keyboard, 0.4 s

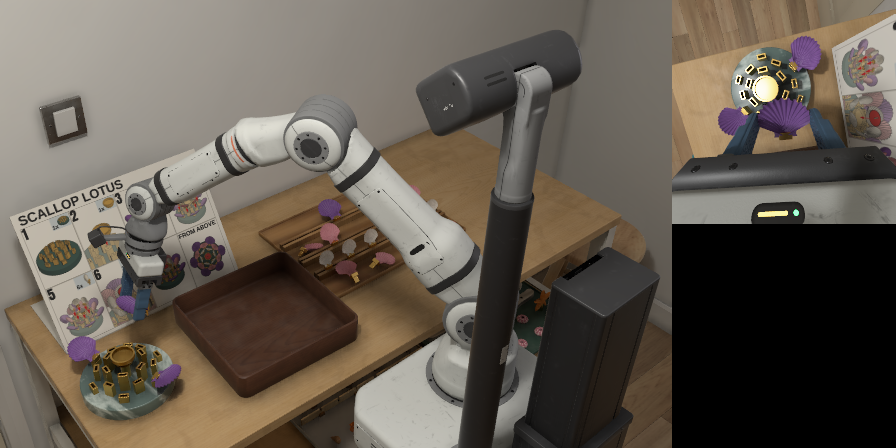R -387 1035 1166, -25 95 -17, -51 2 86, 62. Base. Camera 1205, 0 59 81, 100 0 0

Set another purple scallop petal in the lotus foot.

> a70 f27 s82 q6 j2 x10
